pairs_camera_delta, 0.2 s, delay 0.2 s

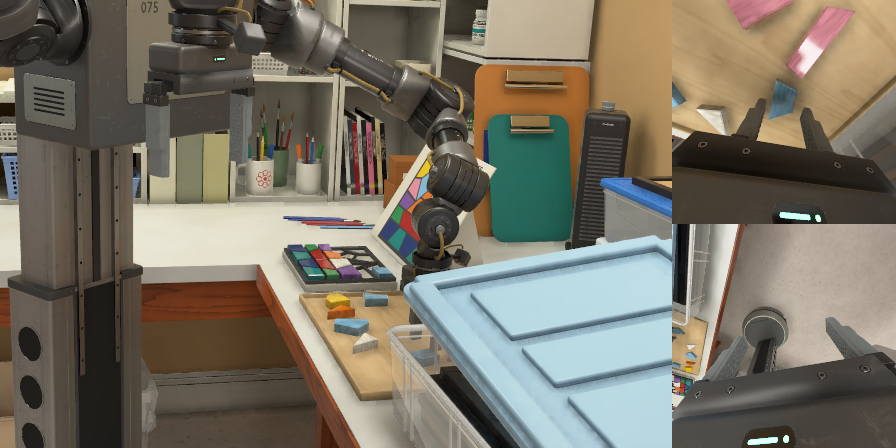R -144 -71 1054, -5 97 25, -59 18 -79, 110. L 156 199 1720, -5 97 25, 52 24 -82, 49. Base. Camera 673, 5 -97 -25

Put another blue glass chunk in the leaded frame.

R: position x=+0 y=+0 z=+1 | L: position x=-1 y=+21 z=+7 | base forward=+0 left=+0 turn_left=+0.0
